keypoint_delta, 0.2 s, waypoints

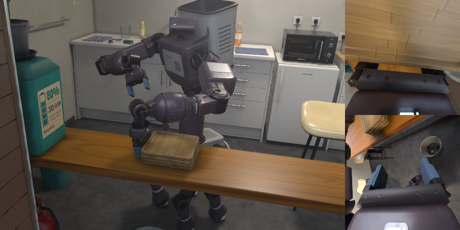R -145 519 1573, 28 69 -67, -84 51 18, 80. L -97 655 1224, 10 99 -3, -22 0 -97, 92. Camera 1574, 1 38 93, 100 -4 0

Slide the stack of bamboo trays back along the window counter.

R500500500 L530500493502500500502500500
